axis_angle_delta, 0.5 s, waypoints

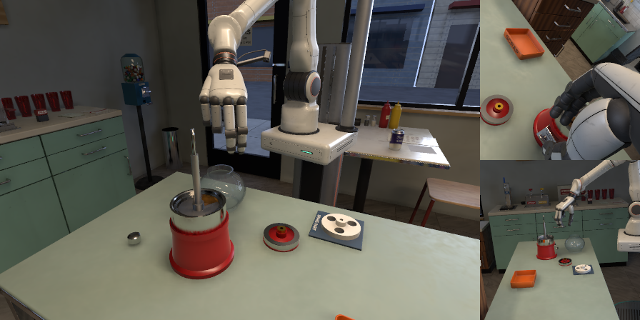R 548 85 242, 0 2 -100, 75 67 2, 37, tips 22 36 177, 34 95 178, 9 94 178, -14 57 94, -30 55 84. Base. Camera 1019 505 450, -70 -61 -38, -65 76 -1

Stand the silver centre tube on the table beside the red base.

position: 7.5 2.9 8.1; rotation: 0.37 -0.67 -0.65 1.4; gripper: 2.8; thumb: 0.0 0.4 0.0; index: 0.0 -0.1 0.0; middle: 0.0 -0.1 0.0; ring: 0.0 0.1 0.1; little: 0.0 0.0 0.1
base: 0.0 0.0 0.0
